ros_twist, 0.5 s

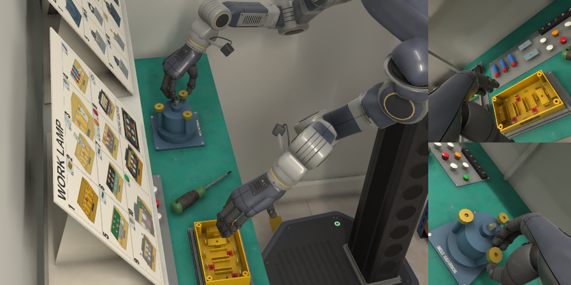R 451 -258 881, -1 0 -100, 95 31 -1, 28, tips 16 26 124, 24 68 125, 6 69 126, -10 42 57, -22 41 51. L 426 247 939, 0 0 -100, -100 0 0, 96, tips 15 12 123, 21 -106 124, 4 -106 125, -13 -107 122, -28 -104 102. Base. Camera 794 1168 2146, -21 -68 -70, -96 27 3

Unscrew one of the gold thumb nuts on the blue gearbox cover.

right_twist: {linear: {x: 0.002, y: 0.000, z: 0.002}, angular: {x: -0.01, y: -0.02, z: -2.05}}
right_gripper: {position: 0.029}
right_thumb: {thumb_x: 0.000, thumb_y: 0.000, thumb_z: 0.000}
right_index: {index_x: 0.000, index_y: 0.000, index_z: 0.000}
right_middle: {middle_x: 0.000, middle_y: 0.000, middle_z: 0.000}
right_ring: {ring_x: 0.000, ring_y: 0.000, ring_z: 0.005}
right_little: {little_x: -0.001, little_y: -0.001, little_z: 0.004}
left_twist: {linear: {x: 0.000, y: 0.001, z: 0.000}, angular: {x: 0.00, y: 0.00, z: 0.00}}
left_gripper: {position: 0.096}
left_thumb: {thumb_x: 0.000, thumb_y: 0.000, thumb_z: 0.000}
left_index: {index_x: 0.000, index_y: 0.000, index_z: 0.000}
left_middle: {middle_x: 0.000, middle_y: 0.000, middle_z: 0.000}
left_ring: {ring_x: 0.000, ring_y: 0.000, ring_z: 0.000}
left_little: {little_x: 0.000, little_y: 0.000, little_z: 0.000}
cmd_vel: {linear: {x: 0.000, y: 0.000}, angular: {z: 0.000}}
